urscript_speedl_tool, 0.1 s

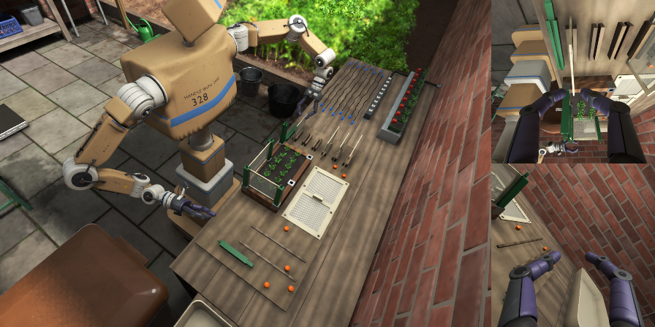R -96 838 407, 94 0 -35, -22 -78 -58, 38, tips 0 -28 146, 0 27 147. L 353 894 1034, -29 87 -41, 82 0 -58, 22, tips 0 20 146, 0 -19 146. Base. Camera 1073, 3 79 61, 100 -4 0

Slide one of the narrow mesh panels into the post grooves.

speedl(in_tool([0.000, 0.000, 0.000, 0.00, 0.00, 0.00]), a=5) # right
rq_move(177) # right
set_thumb([0.000, 0.000, 0.000]) # right
set_index([0.000, 0.000, 0.000]) # right
speedl(in_tool([0.047, 0.008, 0.076, 0.00, 0.00, 0.00]), a=5) # left
rq_move(210) # left
set_thumb([0.000, 0.000, 0.000]) # left
set_index([0.000, 0.000, 0.000]) # left
set_base([0.000, 0.000, 0.00])
